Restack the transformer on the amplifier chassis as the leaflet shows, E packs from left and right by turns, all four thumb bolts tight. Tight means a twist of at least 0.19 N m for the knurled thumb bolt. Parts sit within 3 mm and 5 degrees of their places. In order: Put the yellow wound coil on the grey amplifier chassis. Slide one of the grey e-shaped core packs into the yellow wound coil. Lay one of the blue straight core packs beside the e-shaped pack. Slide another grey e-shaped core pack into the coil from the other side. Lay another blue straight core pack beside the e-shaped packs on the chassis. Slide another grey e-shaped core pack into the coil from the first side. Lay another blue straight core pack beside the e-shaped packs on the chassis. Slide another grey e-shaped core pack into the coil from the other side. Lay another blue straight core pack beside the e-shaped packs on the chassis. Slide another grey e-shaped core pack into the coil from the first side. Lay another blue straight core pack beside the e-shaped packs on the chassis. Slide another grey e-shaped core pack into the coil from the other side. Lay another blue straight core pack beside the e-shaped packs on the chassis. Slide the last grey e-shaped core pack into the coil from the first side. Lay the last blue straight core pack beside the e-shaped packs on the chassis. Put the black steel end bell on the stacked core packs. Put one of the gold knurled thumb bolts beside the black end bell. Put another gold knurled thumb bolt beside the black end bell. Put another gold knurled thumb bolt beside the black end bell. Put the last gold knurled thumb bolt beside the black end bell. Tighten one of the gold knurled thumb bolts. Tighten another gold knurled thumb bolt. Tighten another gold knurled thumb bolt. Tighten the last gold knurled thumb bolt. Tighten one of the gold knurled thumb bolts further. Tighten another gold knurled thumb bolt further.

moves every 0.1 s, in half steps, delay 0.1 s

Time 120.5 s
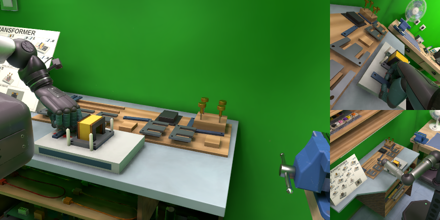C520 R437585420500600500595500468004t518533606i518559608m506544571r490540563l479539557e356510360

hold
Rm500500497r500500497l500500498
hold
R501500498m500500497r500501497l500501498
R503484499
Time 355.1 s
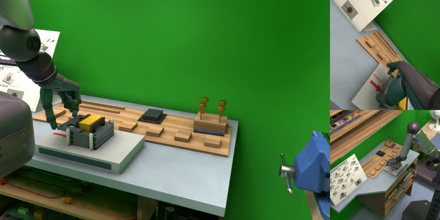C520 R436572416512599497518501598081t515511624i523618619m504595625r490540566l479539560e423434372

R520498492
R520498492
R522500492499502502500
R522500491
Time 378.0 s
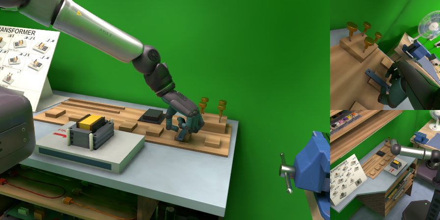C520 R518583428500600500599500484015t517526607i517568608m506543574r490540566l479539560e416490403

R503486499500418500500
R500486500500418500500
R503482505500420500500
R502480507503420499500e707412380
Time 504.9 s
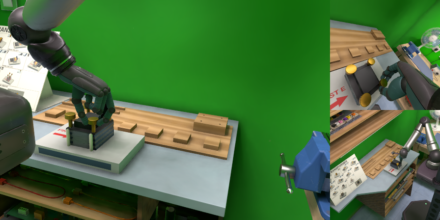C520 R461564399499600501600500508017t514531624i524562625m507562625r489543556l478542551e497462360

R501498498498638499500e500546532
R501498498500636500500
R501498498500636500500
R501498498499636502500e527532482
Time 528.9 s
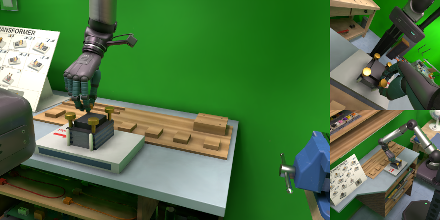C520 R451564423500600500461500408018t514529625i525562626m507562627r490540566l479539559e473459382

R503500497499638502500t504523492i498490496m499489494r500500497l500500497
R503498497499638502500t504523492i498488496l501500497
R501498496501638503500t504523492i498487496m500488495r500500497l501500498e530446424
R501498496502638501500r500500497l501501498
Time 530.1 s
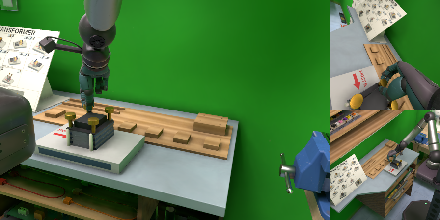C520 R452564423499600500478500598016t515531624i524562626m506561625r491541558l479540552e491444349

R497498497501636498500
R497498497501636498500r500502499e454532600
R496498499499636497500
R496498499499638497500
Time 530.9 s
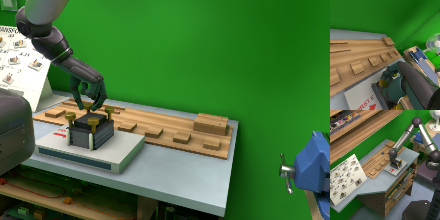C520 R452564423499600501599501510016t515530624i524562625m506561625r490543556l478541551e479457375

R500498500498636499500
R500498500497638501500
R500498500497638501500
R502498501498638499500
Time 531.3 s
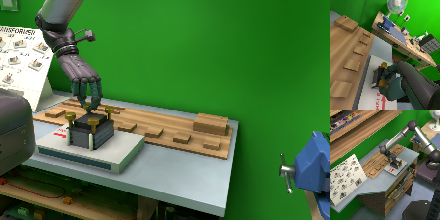C520 R451564423500600500574501433016t515530624i524562626m506561625r490543556l478541551e477466383

R502498501500636500500
R503498499500634500500e556536472
R503498497499624502500
R503498497499608502500
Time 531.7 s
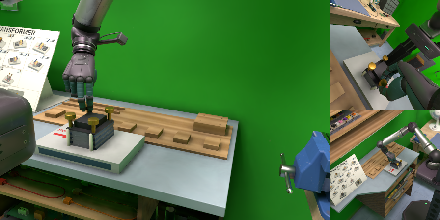C520 R451564423500600500499500400016t515530624i524562626m506561625r490543556l478541551e483472381

R501498496500570500500
R501498496500534500500
hold
R501498496502502501500
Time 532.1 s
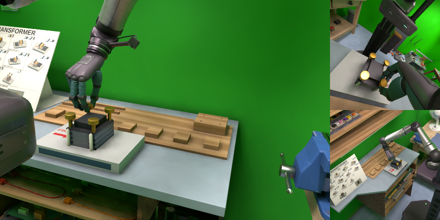C520 R451564423500600499451499413016t514530624i524562625m506561625r490543556l478541551e490473376

hold
hold
R501498496500470500500t504519494i498490497m500491497
R501498496500440500500t501507498i499496499m500497499
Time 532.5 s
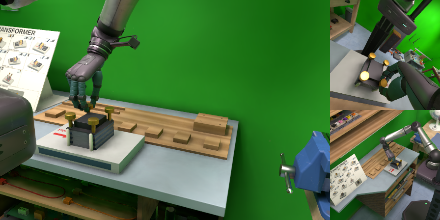C520 R451564423500600500450500414016t514530624i524562625m506561625r490543556l478541551e490473375

R501498498500404500500t500499500i500501500m500501500
R501500498502380501500t499497500i500503500m500503500
R500500500502366501500t500496500i500505500m500505500
R500498500501364498500t500494500i500507500m500508500r500499502l501498502
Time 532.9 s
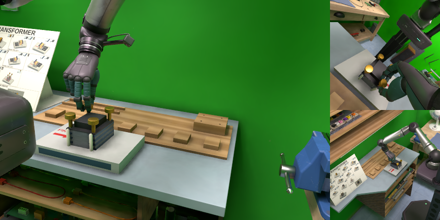C520 R451564423499600500497500400021t515528624i524564626m506563626r490543556l478541551e484473381

R498498499501364498500t500497500i500505500r500498506l500498505
R499498497501364498500m500503500r500498505
R499498497500364500500r500497504e495460484
R499498496502364501500r500499505l501500502
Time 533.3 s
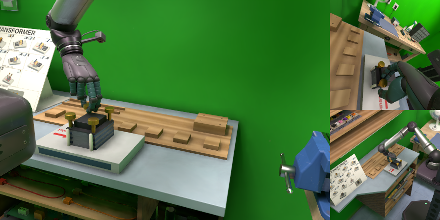C520 R451564423499600500573500431032t515523624i524570626m506570626r490541560l478539555e478467383

R499498496502364501500
R499498496503364499500i500499500l501500502e527452446
R501498496501364498500r500500502l500500502
R501498496501364498500r500500501
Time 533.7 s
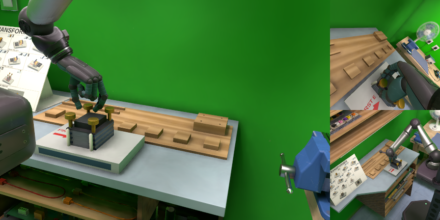C520 R451564423499600500600501509031t515524624i524570626m506570626r490540565l479539557e481459376

R501498496502364501500l500500502e555462407
R502498494502364501500
R502498494501364503500e555474394
R503498497502364501500
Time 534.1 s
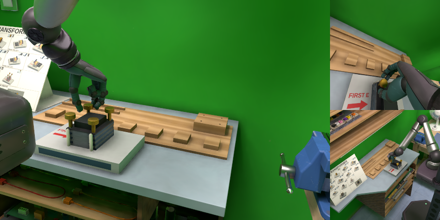C520 R451564423500600499559501581031t515524624i524569626m506570626r490540566l479539559e489452361

R503498497502366501500
R504498499502368501500
R504498501501368503500
R503496503501368503500
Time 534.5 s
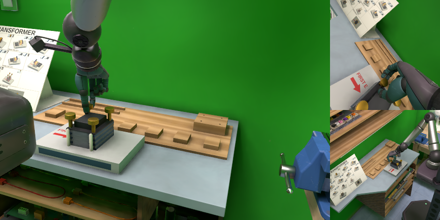C520 R451564422501600499480501598031t515524624i524569626m506570626r490540566l479539560e491445349

R504496501501366503500
R506496500499364502500
R506498500499364502500e489544570
R506498500500364500500
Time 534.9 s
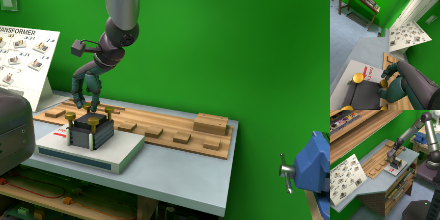C520 R451564423500600501414500550031t515524624i524569626m506570626r490540566l479539560e484443357

R502500501500366500500
R501498503500366500500
R501498504498366499500
R501498504499364497500
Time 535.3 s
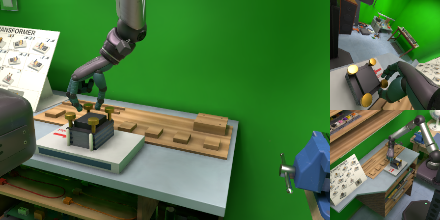C520 R452564422499600501405500469031t515524624i524569626m506570626r490540566l479539560e482452370

R497500503501364498500
R497498503500366500500e437518557
R495498503500378500500
R497498501500394500500
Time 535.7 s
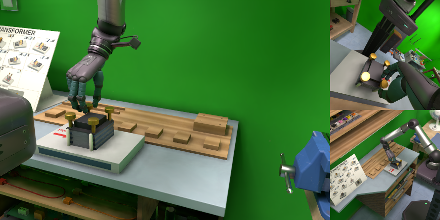C520 R452564422499600500460500408031t515524624i524569626m506570626r490540566l479539560e473458381

R497498501501430498500
R498498499501466498500
hold
hold
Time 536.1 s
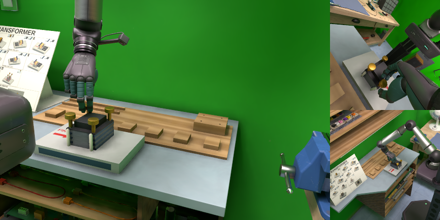C520 R452564423500600500508500400031t515524624i524569626m506570626r490540566l479539560e466457385

R501500498500500500500
R501500498500504500500t500505500i500494500m500494500
R501500498500526500500t500512500i500488500m500487500
R501500498500554500500i500491500
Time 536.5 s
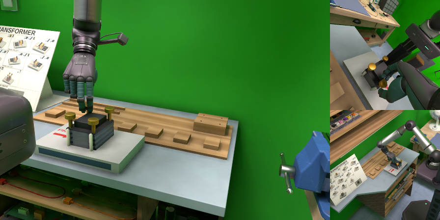C520 R451564423500600500507500400026t515526624i524566626m506567626r490540566l479539560e466458385

R503500499500590500500t500502500i500493499m500494499
R504500499500616500500t502508497i499495498m500496497
R504500499502632501500t504518494i498491497m500492495r500500497l500500497
R504498499502636501500t505526490i497488495m499488493l501500497
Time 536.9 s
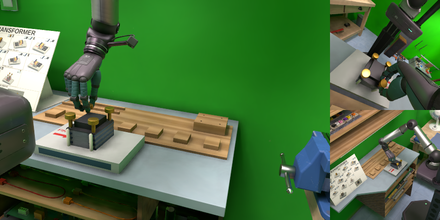C520 R451564423500600500454500411018t513528624i525561626m506562626r490540566l479539559e472458382

R504498499501638503500t505525491m499488494r500500497
R503498497499638502500r500500497l501501498
R503496497499638502500t506523492r500500497l501500498
R501496496500638500500l500500498e520444422
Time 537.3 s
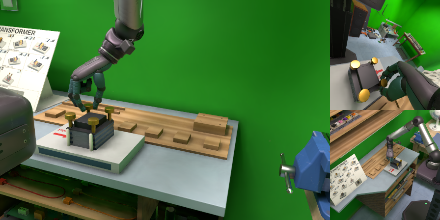C520 R452564423500600500403500475016t513530624i524561626m506561625r490540562l479540556e481453371

R501496496500638500500r500500497l500500498
R501496496500640500500
R501496496500640500500r500501497l500501498
R501498496500638500500
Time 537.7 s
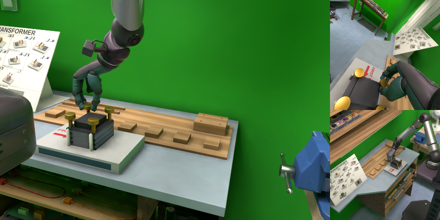C520 R452564423499600500417500556016t514530624i524561626m506561625r490540559l479540554e484444358

R500498494500636500500
R500498494501634498500i497487495m500489495r499501499l500501498e553536467
R498498493498634499500
R497498495500636500500e507540547
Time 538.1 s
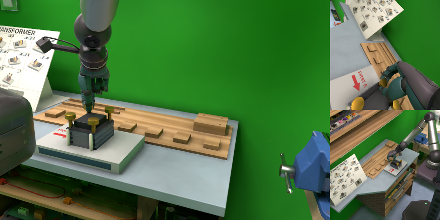C520 R452565423499600500486500599016t514530624i524562626m506561625r490541557l478541552e491445349

R497498495501636498500r500502499
R497496497501638498500e461534599
R497496497499638497500
R497498497499638497500
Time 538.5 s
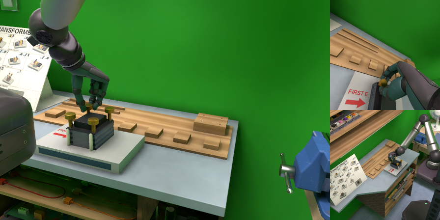C520 R452564423498600500565501576016t514530624i524561625m506561625r490543556l478541551e489451360

R496498499499636497500e449546590
R496496499498636499500
R498496499498638499500
R498498499498638499500
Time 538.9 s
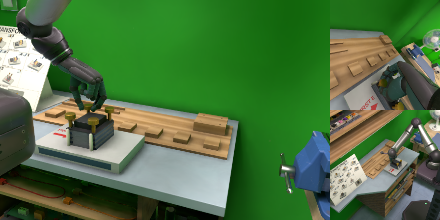C520 R452565423499600501600501503016t514530624i524561625m506561625r490543556l478541551e481458375

R498498499498638499500e491554539
R498498499498638499500
R500496500499638502500
R500496500499638502500
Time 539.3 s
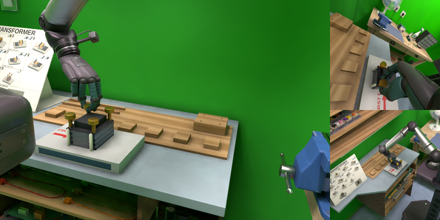C520 R451565423500600500568500427016t514530624i524561625m506561625r490543556l478541551e478467383

R502496501500638500500
R502498501498636499500e551536475
R503498499499626502500
R501498496499612502500
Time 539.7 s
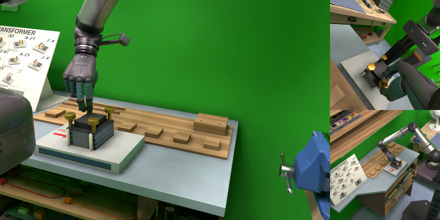C520 R451565423500600500491500400016t513530624i524561625m507561625r490543556l478541551e484473382

R501496496499576502500
R501496496500540500500t508523492
hold
hold
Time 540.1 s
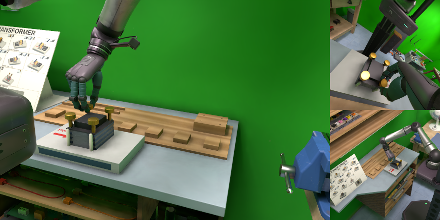C520 R452565423500600500451500413016t513530624i524561625m507562625r490543556l478541551e491474376

hold
Rt505515496i499492498m499493497
Rt501503500i500499500m500499500
Rt500498500i500502500m500502500
R501498498t500497500i499504500m501504500
Rt501493499i500509499m500508499r500499501l500499501
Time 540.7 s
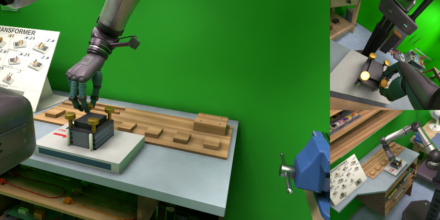C520 R452564423500600500450500413019t512528625i524562626m506563626r490543556l478541551e491474375

Rt502493500i500508500m500509500r500497503
Rt502496500m500506500r500498506l500499504
Rm500502500l501499504
R499490497t501501500r500500503l501499506
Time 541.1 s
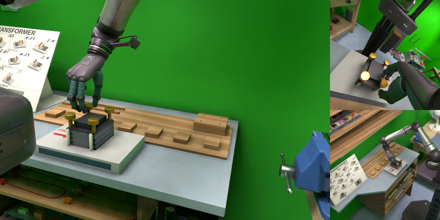C520 R452564423500600500450500413035t514522624i524571625m506572625r490540559l478540552e491474375

R499468497m500499500r500500502
R501454496500486500500r500500502l500499504
R506458496500450500500r500500502l500500502
R508476496500414500500r500500502
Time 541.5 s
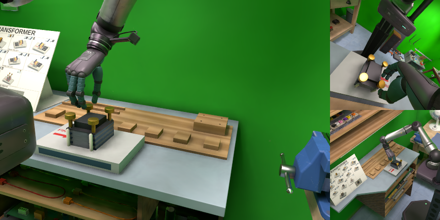C520 R452560423500600500452500412034t515522624i524571626m507571625r490540563l479539558e491472374

R508490496500388500500r500500502
R508496496500374500500e463490528
R508498494500368500500
R510498495501368498500
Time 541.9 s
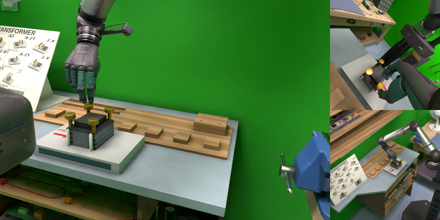C520 R453557422499600500511500401034t515522624i524571626m507571625r490540565l478539559e485469379

R510498495501368498500
R510498495501368498500
R511500493500368500500e510460465
R511500493500368500500e523460451
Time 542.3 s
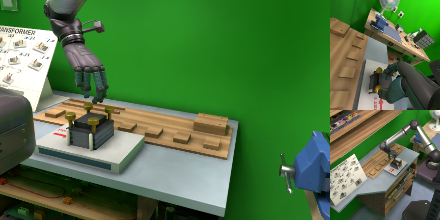C520 R455557422499600500580501440034t515522624i524571626m507571625r490540566l478539559e482463378

R511498493502368501500e532460437
R510496495503368499500e541458423
R510498495503368499500e548460408
R510500495500368500500e552466395
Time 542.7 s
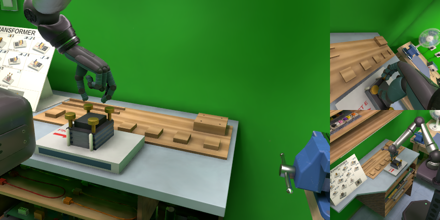C520 R457557421499600500598501518034t515522624i524571626m507571625r490540566l478539559e487456368

R509500492500368500500e555474381
R511498493502368501500e550480376
R511498493502368501500e538478382
R511498493501380503500e512470409
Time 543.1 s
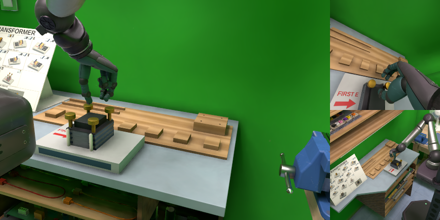C520 R458558421500600499554501584034t515522624i524571626m507571625r490540566l478539559e496451348

R508498496501410503500e490466448
R507496498503440503500
R506498500503458503500
R505500497502462501500
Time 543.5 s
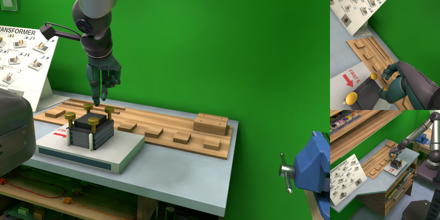C520 R460557420500600499495501600034t515522624i524571626m507571625r490540566l478539559e496445337

R503500499502462501500
R502496501502462501500
R505492504502446501500
R506492502502414501500
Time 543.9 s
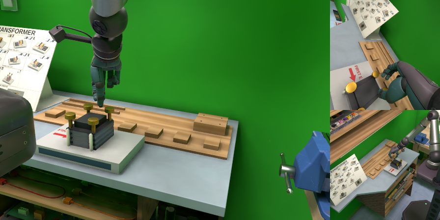C520 R460558420500600500471500596034t515522624i524571626m507571625r490540566l478539559e481434344

R508496494500386500500
R511500487498374499500
R513502487498370499500
R512502489498368499500
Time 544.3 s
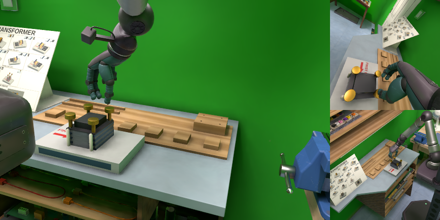C520 R461557420500600501421499562034t515522624i524571626m507571625r490540566l478539559e473434355

R511502493498368499500
R509500492500368500500
R508500494499368502500
R508500494499368502500
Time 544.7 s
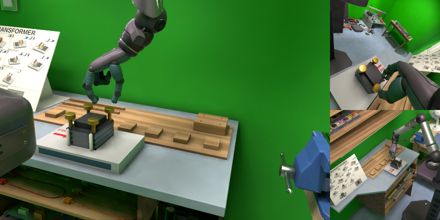C520 R464557419500600500401500485034t515522624i524571626m507571625r490540566l478539559e476443366

R508500496500368500500
R507500498500368500500
R505500497500374500500e481520532
R503500497499384502500e510524514
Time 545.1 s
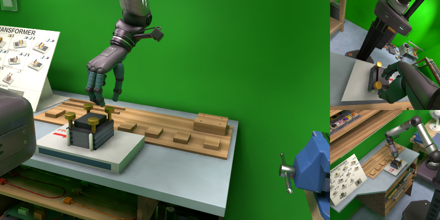C520 R466557418500600500443500418034t515522624i524571626m507571625r490540566l478539559e472450375

R504504495499406502500e535530501
R503512497500434500500e547538497
R503520499500460500500e542540499
R501528498e533540503
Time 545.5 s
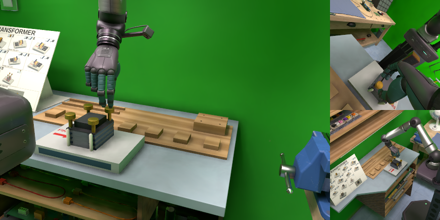C520 R467558418499600500501500400034t515522624i524571626m507571625r490540566l478539559e476454376

R499528497e521532505
R499524497
R498514499
hold
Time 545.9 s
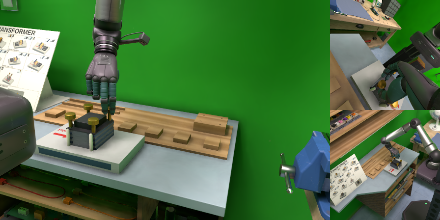C520 R467563418499600499509499400034t515522624i524571626m507571625r490540566l478539559e480460377

R501502498
hold
hold
R501498498503528499500t500511500i500487500m500488500
R500498500503560499500
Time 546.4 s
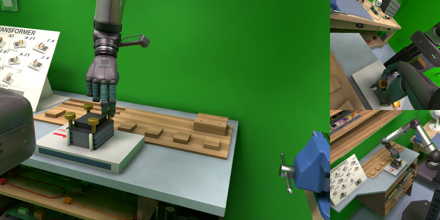C520 R467564418499600499509499400034t515522624i524571626m507571625r490540566l478539559e481461377

R502498501503596499500t500511500i499488499m500488499
R503498499502618501500t501501499i499498499m500499499
R503500499502630501500t502509497i498495498m499495497r500500499l500500499
R503498499501636503500t504518493i498490496m499490495r500500497l501500497
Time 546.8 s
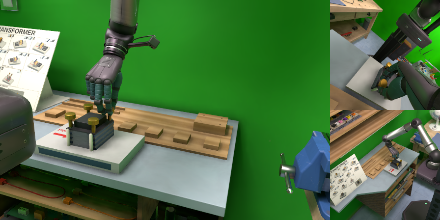C520 R467564418501600501461501408019t514529625i525562626m507563626r490540566l478539559e485461374

R503498499501638503500t504524491i498487495m499487494
R501498498501638503500t503522492r500500497
R501496496501638503500i497487496r500500497l501500498
R501496496501638503500m499487495l501500498
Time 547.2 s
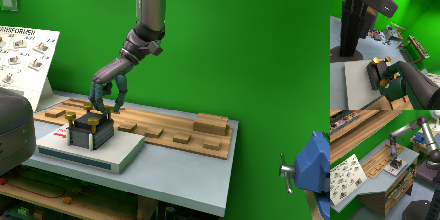C520 R467564418501600500405501468016t514531624i525561625m506563625r490540563l479539557e493457361

R501496498502638501500r500500497l500500498
R501496498502636501500l500500498
R501498498502636501500r500501497l500500498
R501498498502636501500t502519494i498488496m500489495l500501498
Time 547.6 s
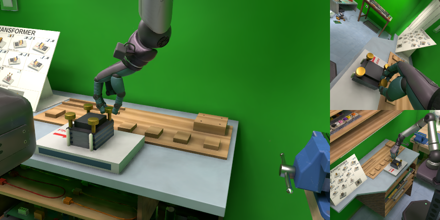C520 R467564418500600500413500550016t515530624i524562626m505562626r490540560l479539554e495448347

R501498498500638500500t502521493r500501498
R501498496500636500500t503523492i498487495m500488494l500501499
R501498496500636500500r499501499l500501499e494500513
R501498496501636498500
